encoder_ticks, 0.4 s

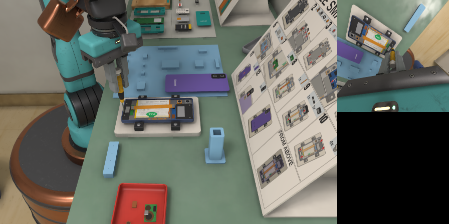R joints 38 -19 116 0 83 166, 374 -248 976, 0 0 -100, -41 -91 0, 15. Camera 679 -702 1364, -30 69 -66, 93 37 -3
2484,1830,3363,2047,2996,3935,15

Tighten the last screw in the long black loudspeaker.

2485,1830,3358,2048,3001,3810,0
